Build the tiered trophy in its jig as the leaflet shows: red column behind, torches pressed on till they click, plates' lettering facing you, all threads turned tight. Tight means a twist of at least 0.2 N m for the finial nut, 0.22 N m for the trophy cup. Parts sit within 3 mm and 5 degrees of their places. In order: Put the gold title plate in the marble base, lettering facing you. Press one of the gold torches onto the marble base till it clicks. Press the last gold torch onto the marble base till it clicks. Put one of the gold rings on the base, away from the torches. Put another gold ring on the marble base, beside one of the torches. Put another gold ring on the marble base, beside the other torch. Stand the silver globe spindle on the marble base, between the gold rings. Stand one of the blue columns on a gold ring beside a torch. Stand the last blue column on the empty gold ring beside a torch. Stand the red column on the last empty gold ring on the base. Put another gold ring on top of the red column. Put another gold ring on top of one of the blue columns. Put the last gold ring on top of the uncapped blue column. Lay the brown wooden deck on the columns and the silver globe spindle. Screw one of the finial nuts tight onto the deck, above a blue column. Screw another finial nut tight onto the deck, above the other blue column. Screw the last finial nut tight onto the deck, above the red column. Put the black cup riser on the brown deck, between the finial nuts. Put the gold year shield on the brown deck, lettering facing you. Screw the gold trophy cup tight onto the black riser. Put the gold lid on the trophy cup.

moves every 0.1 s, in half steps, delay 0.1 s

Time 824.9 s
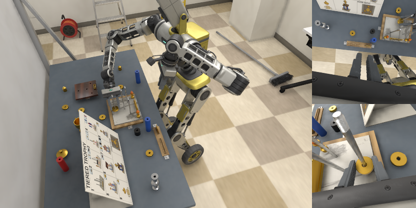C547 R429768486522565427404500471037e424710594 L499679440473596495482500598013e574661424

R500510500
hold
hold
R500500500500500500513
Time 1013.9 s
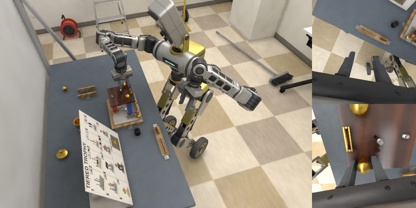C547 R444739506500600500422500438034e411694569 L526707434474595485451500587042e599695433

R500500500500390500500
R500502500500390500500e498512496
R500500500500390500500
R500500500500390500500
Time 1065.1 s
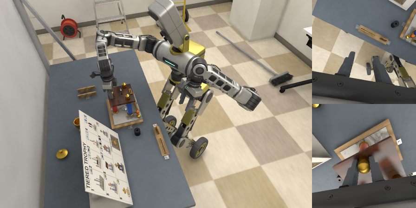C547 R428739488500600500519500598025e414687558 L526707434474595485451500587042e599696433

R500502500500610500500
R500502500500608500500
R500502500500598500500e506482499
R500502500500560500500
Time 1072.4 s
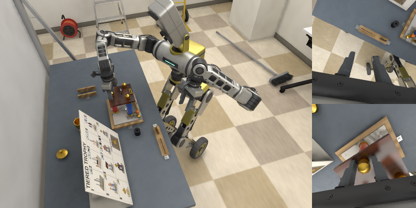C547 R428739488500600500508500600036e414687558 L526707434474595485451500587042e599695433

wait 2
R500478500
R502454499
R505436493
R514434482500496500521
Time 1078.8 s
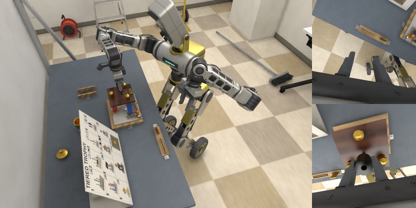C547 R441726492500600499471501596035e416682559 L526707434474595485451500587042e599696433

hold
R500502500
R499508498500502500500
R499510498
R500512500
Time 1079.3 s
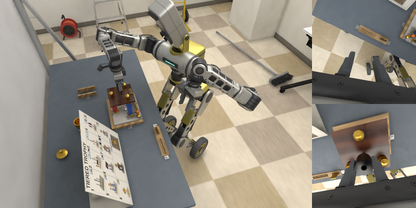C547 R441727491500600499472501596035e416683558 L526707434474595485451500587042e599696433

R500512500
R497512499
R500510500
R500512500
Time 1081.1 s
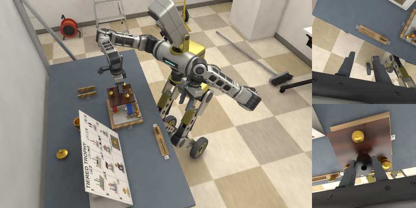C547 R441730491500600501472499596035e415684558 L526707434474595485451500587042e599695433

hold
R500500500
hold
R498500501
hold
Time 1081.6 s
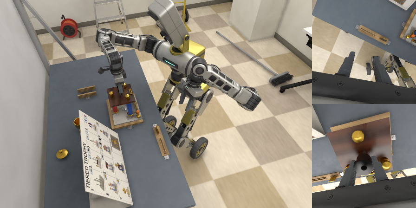C547 R441730491500600500472500596035e415684558 L526707434474595485451500587042e598696433

R497502499
hold
hold
R499504498
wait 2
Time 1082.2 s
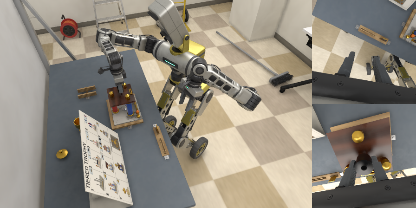C547 R441731491500600500472500596035e415685558 L526707434474595485451500587042e599696433

hold
R499504498
R499508498
R497512499
R497514499
R497514499
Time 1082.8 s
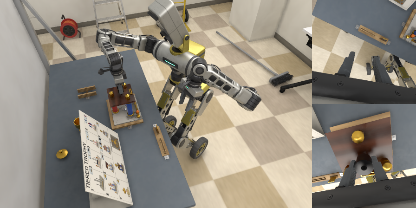C547 R441732491500600500472500596035e415685558 L526707434474595485451500587042e599696433

R497512499
R499512498
R499512498
R499514498
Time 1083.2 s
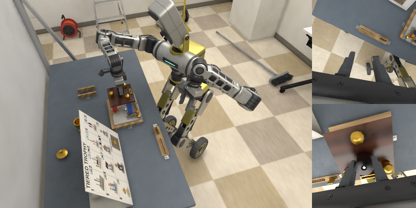C547 R441735491500600500472500596035e414686558 L526707434474595485451500587042e599696433

R497512499
R497510499
hold
R499504498
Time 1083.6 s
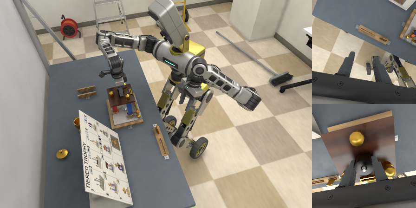C547 R441737491500600500472500596035e414687558 L526707434474595485451500587042e599696433

hold
hold
R499500498500500500511
hold
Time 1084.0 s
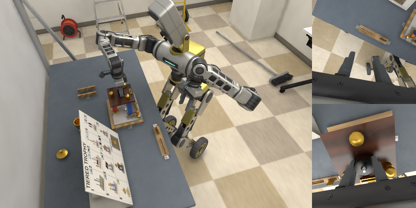C547 R441737491500600500472500596035e414688558 L526707434474595485451500587042e599696433

R500502500
hold
hold
hold
R500482500
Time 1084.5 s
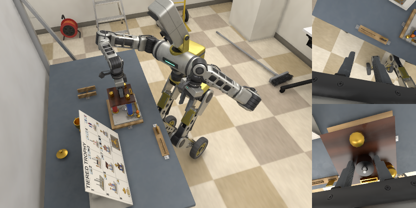C547 R441738491500600500472500596046e414688558 L526707434474595485451500587042e599696433

R500464500
R500448500
R500440500
R500446500
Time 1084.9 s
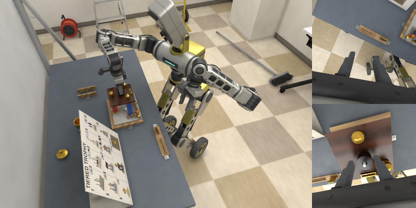C547 R441729491500600500472500596046e416683558 L526707434474595485451500587042e598696433

R500460500
R500474500
R500482500
R500492500
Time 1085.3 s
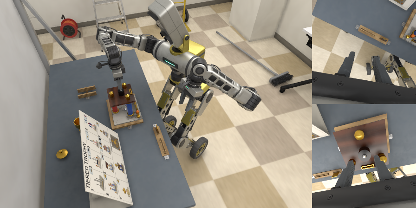C547 R441721491500600500472500596046e417681558 L526707434474595485451500587042e598696433

hold
hold
B500500504
B500500516
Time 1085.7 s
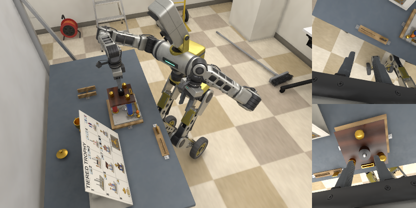C547 R441720491500600500472500596046e417681558 L526707434474595485451500587042e599696433

B500500533
R502500499 L502500499 B500500549
B500500560
R501500497 L503500501 B500500565
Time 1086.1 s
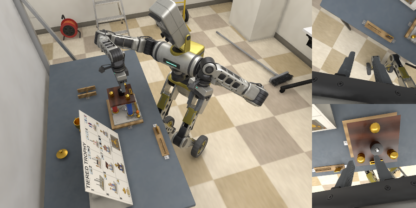C547 R448720481500600500461500592046e416681547 L539707434476595482441500581042e608696439

R501500497500498500500 B500500564
B500500559
B500500548
B500500534
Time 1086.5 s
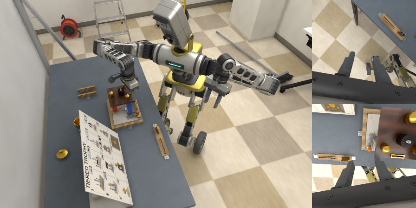C547 R461720466500600500444500583046e418681524 L560707438480595478427500569042e627696456

R498500501 B500500517
R496500502500502500500 L497500499
hold
hold
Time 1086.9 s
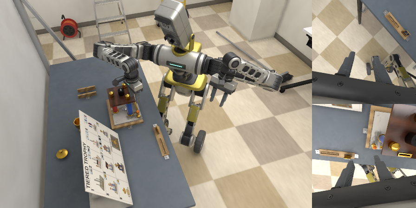C547 R464720463500600500441500581046e419681517 L564707439481595477424500565042e633696462

hold
R514520493500506500511
R531542485500512500500
R548562479500516500500
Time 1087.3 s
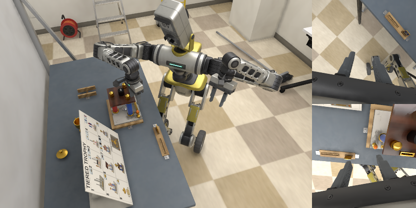C547 R468725462500600500445500583057e421682515 L564707439481595477424500565042e633696462

R559574474500518500500
R562584472500522500500
R564584471499524498500
R564584471499522498500
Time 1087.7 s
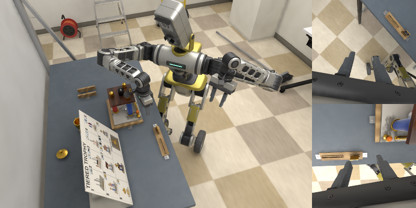C547 R481742456500600500459500591057e428687504 L564707439481595477424500565042e633696462

R562582472500520500500
R549574477498518501500
R534562484497512499500
R516544492499506498500
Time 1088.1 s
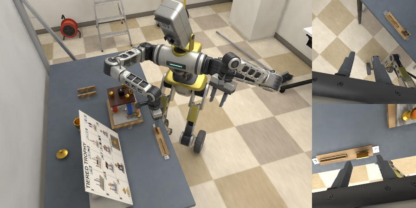C547 R492759451500600500471500596057e436694495 L564707439481595477424500565042e633696462

R505526497
R502512499
hold
hold
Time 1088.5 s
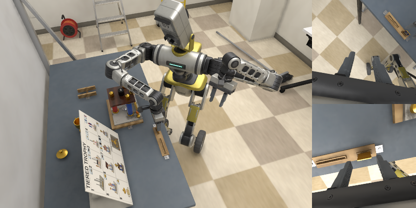C547 R493762450500600500472500596057e436696494 L564707439481595477424500565042e633696462

hold
R498512501
R498526501
R498534501500502500500
R500532500
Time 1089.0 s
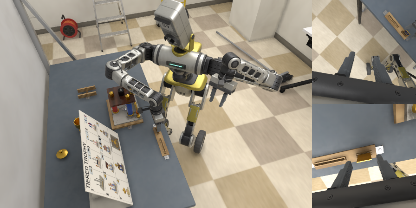C547 R492766450500600500472500596057e436698494 L564707439481595477424500565042e633696462

R500524500
R500514500
R500506500
hold
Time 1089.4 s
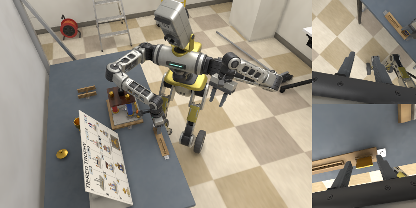C547 R492770450500600500472500596057e436700493 L564707439481595477424500565042e633696462

R500500500500500500460
R500500500500500500460
R500500500500500500460
R500500500500500500490
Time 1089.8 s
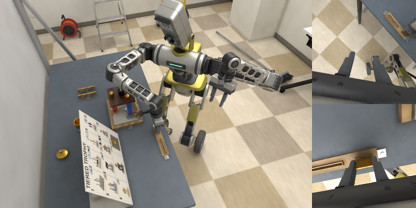C547 R492770450500600500472500596035e436700493 L564707439481595477424500565042e633696462

R500500500500500500490
R500500500500500500490
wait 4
R500476500
R497450504
R487428515
R474420530
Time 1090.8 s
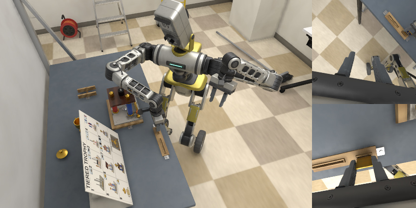C547 R492763451500600500472500596035e434695495 L564707439481595477424500565042e633696462

R464416544e462450545
R456418552
R454422556
R452424557
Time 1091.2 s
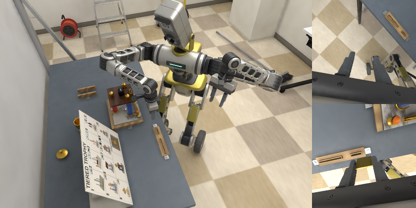C547 R485747459500600499472501596035e428688504 L564707439481595477424500565042e633696462

R448428558
R446434564
R441452571
R434470576
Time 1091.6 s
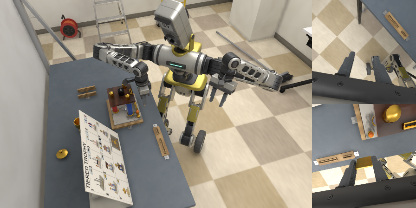C547 R472730474500600499472501596035e415682523 L564707439481595477424500565042e633696462

R431482578
R434490576
R446502564
R460514546
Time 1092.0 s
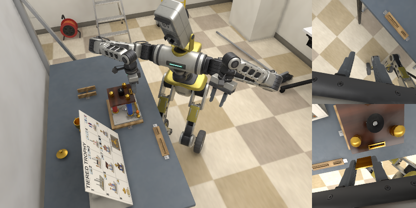C547 R460726489501600499472501596035e408685538 L564707439481595477424500565042e633696462

R478520524
R493520508
hold
R500504500
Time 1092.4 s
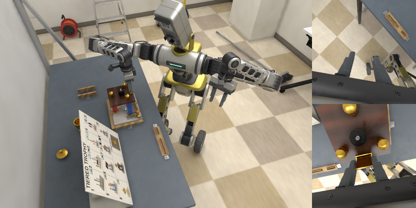C547 R454730495500600500472500596035e405690546 L564707439481595477424500565042e633696462

hold
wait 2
R502504499
R502510499500498500500
R502512499
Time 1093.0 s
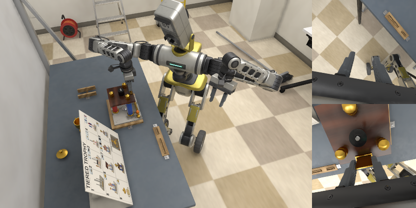C547 R454731495500600500472500596035e405690546 L564707439481595477424500565042e633695462

R500510500
R500510500e500498504
R500510500
R500506500
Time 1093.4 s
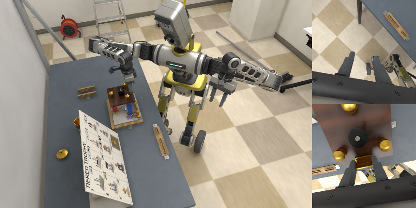C547 R454734495500600500471500596035e405690547 L564707439481595477424500565042e633696462

hold
hold
R500500500500500500511
hold
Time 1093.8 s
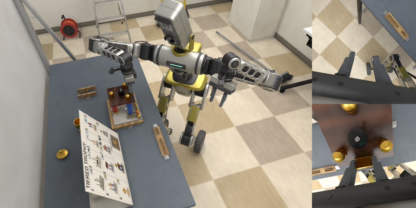C547 R454734495500600500471500596043e405691547 L564707439481595477424500565042e633696462

hold
hold
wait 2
R500478500
R496456497500498500500
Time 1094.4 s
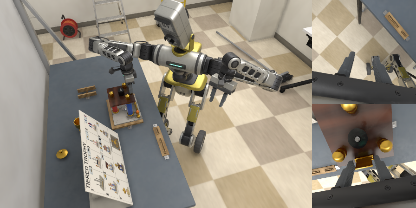C547 R454734495500600500471500596046e405691547 L564707439481595477424500565042e633696462

R481456487499486503500
R461470479497476504533
R449488473498468505500
R446502471498466505500
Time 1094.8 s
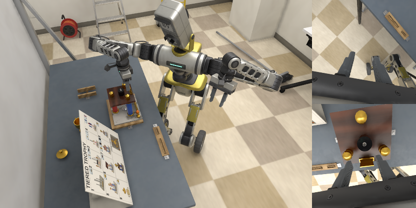C547 R447725491498600499456500590079e405690547 L564707439481595477424500565042e633696462

R446506471498466505500
R446506471496464506500
R445504469495464504500
R447502468495464504500
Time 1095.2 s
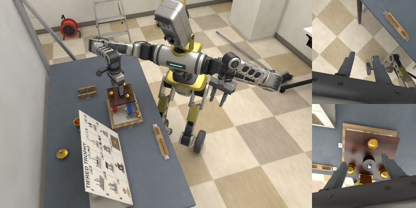C547 R437727486495600496436500577079e404692547 L564707439481595477424500565042e633696462

R448502470495464504500
R448502470495464504500e498502505
R446502471495466504500
R446500471494466505500
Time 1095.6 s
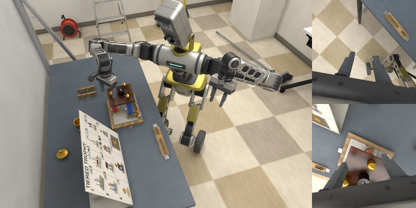C547 R425727479494600492418500557079e404694548 L564707439481595477424500565042e633695462

R447502468493464503500
R448502470495464503500
R448504470495464503500
R449508469495464503500
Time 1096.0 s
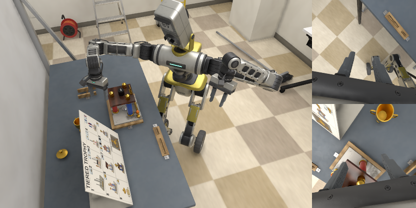C547 R412727471496599486405500530079e404696547 L564707439481595477424500565042e633695462

R449514469495464503500
R448520470494466501500
R448526470494466501500
R449530469494464501500
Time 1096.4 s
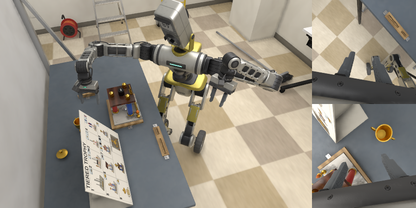C547 R400732464500598481400500504079e403698544 L564707439481595477424500565042e633695462

R449538469494464501500
R448544470494464501500
R450548471493464499500
R453548472493466499500
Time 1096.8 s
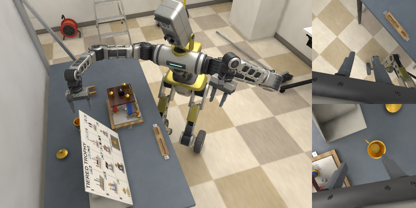C547 R390740459505597478402500480079e404701540 L564707439481595477424500565042e633695462

R462548476496474500500
R473544484496482502500
R485534492498490501500
R494522496
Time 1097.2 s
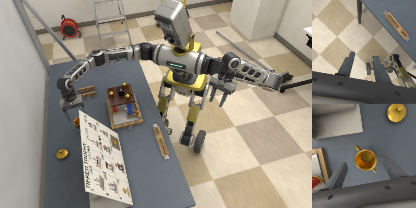C547 R382750454510597476407500462079e405705533 L564707439481595477424500565042e633695462

R499510498
hold
R501500502
hold
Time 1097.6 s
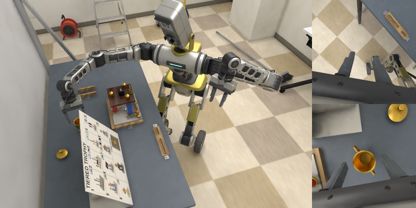C547 R382752454510597476407500462079e405706533 L564707439481595477424500565042e633695462

R500500500
R500502500500498500500
R501512502500496500500
R501524502500496500500
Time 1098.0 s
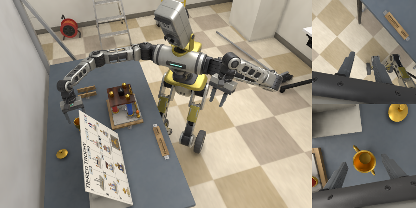C547 R383753454510597476408500461079e405706533 L564707439481595477424500565042e633695462

R501530502
R501528502500498500500
R500520500
R500514500
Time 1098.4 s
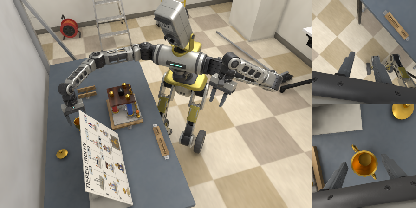C547 R383758454510597477409500460079e405708534 L564707439481595477424500565042e633695462

hold
R500502500
R500500500498500501460
R500500500500500500460
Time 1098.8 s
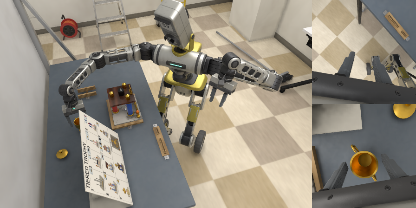C547 R383759454510597476409500460079e405709534 L564707439481595477424500565042e633695462

R500500500500500500460
R502500499500500500490
R500500500500500500490
R500500500499500498490
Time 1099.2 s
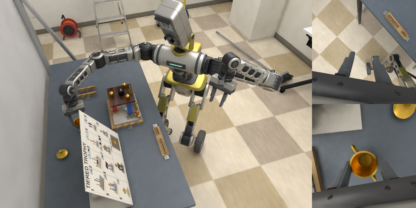C547 R383759454510597476409499460057e405709534 L564707439481595477424500565042e633695462

hold
R500500500500500500500
hold
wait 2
R500474500
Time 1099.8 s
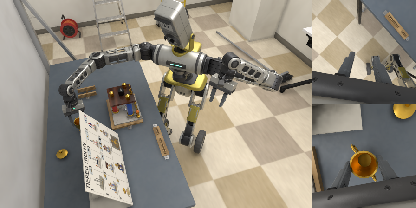C547 R383759454511596476409500460057e405709534 L564707439481595477424500565042e633695462

R503448501
R518424509e499462516
R535412521e495464531
R547408533e493470537
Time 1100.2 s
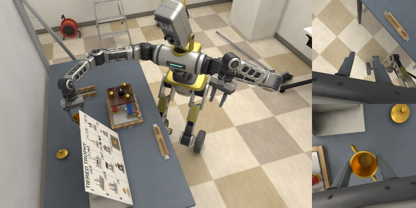C547 R385747456510597476409500460057e405705535 L564707439481595477424500565042e633696462

R555412536
R559416536
R560414538500502500500
R563416539
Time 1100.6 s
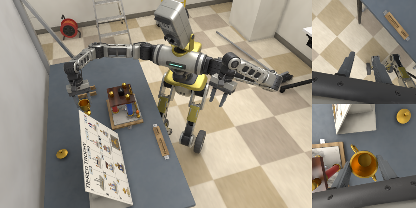C547 R399726465510596475408499460057e403698545 L564707439481595477424500565042e633696462

R566420541
R570426544501500497500
R574436547
R582456551
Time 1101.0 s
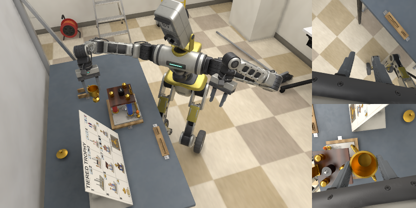C547 R412711473510596475408499461057e404694549 L564707439481595477424500565042e633696462

R591474556e501488530
R594486557500502500500
R591490556
R575502546
